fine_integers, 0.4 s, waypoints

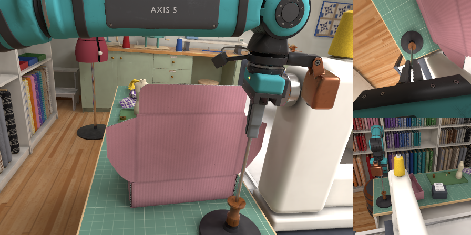R 702 -1 282, 0 0 -100, 19 98 0, 7. Camera 472 -449 487, 15 92 -37, 99 -13 8
70249,-78,28183,-3003,-31264,-18,715

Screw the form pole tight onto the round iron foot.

70192,-113,27776,-2827,-31313,6,0
